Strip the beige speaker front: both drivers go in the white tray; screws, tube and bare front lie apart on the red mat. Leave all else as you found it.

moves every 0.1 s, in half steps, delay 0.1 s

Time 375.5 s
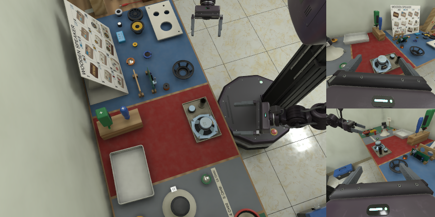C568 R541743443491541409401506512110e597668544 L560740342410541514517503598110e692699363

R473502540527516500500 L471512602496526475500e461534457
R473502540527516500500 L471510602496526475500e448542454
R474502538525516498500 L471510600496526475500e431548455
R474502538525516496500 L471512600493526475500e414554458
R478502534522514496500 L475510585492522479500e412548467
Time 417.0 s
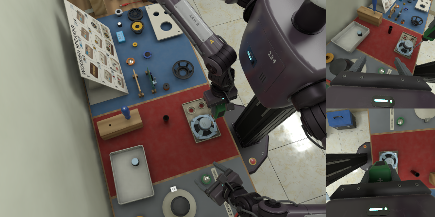C568 R546734348512597480405505468042e492634411 L529737288454571553575500566084e635682253

R493524535
R497524517
R499518506
R502512503
R502514503
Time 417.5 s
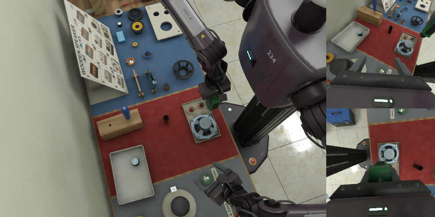C568 R544740356512597480405506468042e491638419 L529737288454571553575500566084e635681253

R502516503
R505512504
hold
hold
R502512503
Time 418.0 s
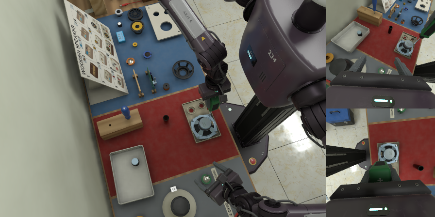C568 R544741357511597480405505468042e491639418 L529737288454571553575500566084e635681253

hold
hold
hold
hold
hold
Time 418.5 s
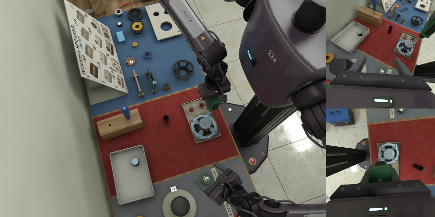C568 R544741356512597480405505468042e491639418 L529737288454571553575500566084e635681253

hold
hold
hold
hold
hold
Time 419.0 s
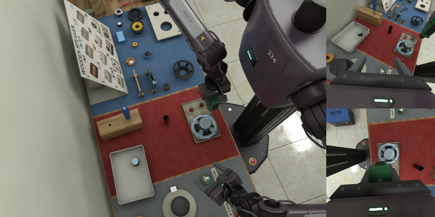C568 R544741356512597480405505468042e491639418 L529737288454571553575500566084e635681253

hold
hold
hold
hold
hold
